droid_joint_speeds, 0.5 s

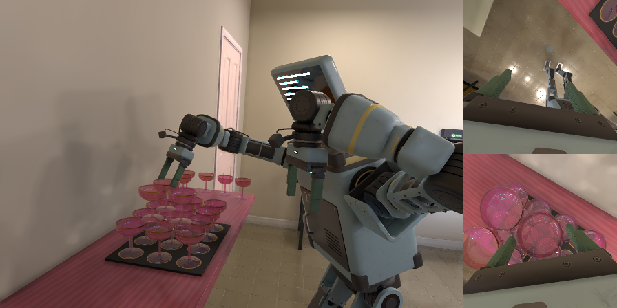R joints 120 25 -82 80 83 -83 36, 621 -99 213, 41 15 -90, 34 -94 0, 101. L joints 157 67 -102 121 -57 108 -122, 325 317 272, 0 0 -100, 0 -100 0, 110. Torso joints 469. Base. Camera 641 947 465, -22 -96 -14, -98 21 6

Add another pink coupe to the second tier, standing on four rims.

[0.07, 0.47, 0.06, 0.43, 0.13, -0.10, -0.03, 0.08, 0.00, 0.00, 0.00, 0.00, 0.00, 0.00, 0.00, 0.00, -0.001, 0.000, 0.000, 0.000]
